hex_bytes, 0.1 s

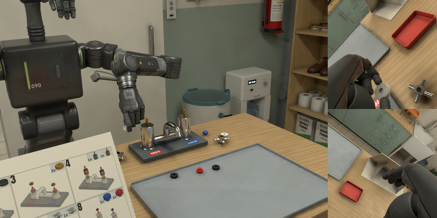R -283 62 1001, 0 100 0, 47 0 -89, 96, tips 15 -12 123, 21 106 124, 4 106 125, -13 107 122, -28 104 102. L -134 446 1030, 0 100 0, -25 0 97, 12, tips 17 -28 106, 17 -66 107, 6 -44 67, -10 -41 60, -21 -40 54. Camera 1402, -1 34 94, 100 4 0

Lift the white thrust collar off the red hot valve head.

8008008008008008000008008008008008008008008008008008008008008008008E479488C7FA7FF87EE59800800800800800800800800800800800800800800800
